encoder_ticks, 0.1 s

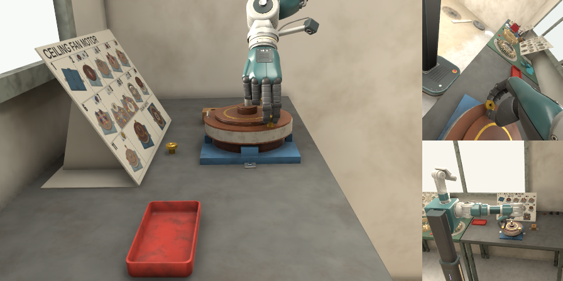R joints 77 83 -106 100 -54 55 90, 383 -325 99, -1 0 -100, 6 100 0, 15, tips 11 31 124, 24 62 125, 6 61 126, -10 43 56, -22 42 51. Torso joints 769. Base. Camera 457 462 332, 6 -94 -34, -100 -5 -4
2925,2987,840,3183,1428,2668,3067,15,11,31,124,24,62,125,6,61,126,-10,43,56,-22,42,51,769,0,0,2048

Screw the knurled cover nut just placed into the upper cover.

2925,2989,840,3185,1427,2664,3071,1,16,45,120,22,54,122,6,54,123,-10,42,56,-22,41,51,769,0,0,2048
